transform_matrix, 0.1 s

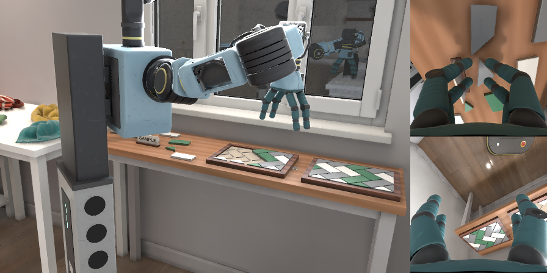R 352 -311 275, 0 0 -100, 0 100 0, 112, tips 19 -66 131, 19 66 131, -19 66 131, -19 -66 131. L 300 507 71, -2 -2 -100, 92 38 -3, 18, tips 19 17 131, 19 -17 131, -19 -17 131, -19 17 131. Base. Camera -346 -1018 506, 51 81 -28, 85 -53 3
right matrix: -1.000 0.001 -0.001 0.352 0.001 1.000 0.001 -0.311 0.001 0.001 -1.000 0.275; gripper: 0.112; thumb: 0.019 -0.066 0.131; index: 0.019 0.066 0.131; middle: -0.019 0.066 0.131; ring: -0.019 -0.066 0.131
left matrix: -0.385 0.923 -0.019 0.300 0.923 0.385 -0.024 0.507 -0.015 -0.027 -1.000 0.071; gripper: 0.018; thumb: 0.019 0.017 0.131; index: 0.019 -0.017 0.131; middle: -0.019 -0.017 0.131; ring: -0.019 0.017 0.131
base: 0.000 0.000 0.000

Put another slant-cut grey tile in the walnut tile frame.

right matrix: -1.000 0.001 -0.001 0.353 0.001 1.000 0.001 -0.311 0.001 0.001 -1.000 0.275
left matrix: -0.365 0.931 -0.004 0.281 0.931 0.365 -0.001 0.564 0.001 -0.004 -1.000 0.052; middle: -0.019 -0.018 0.131
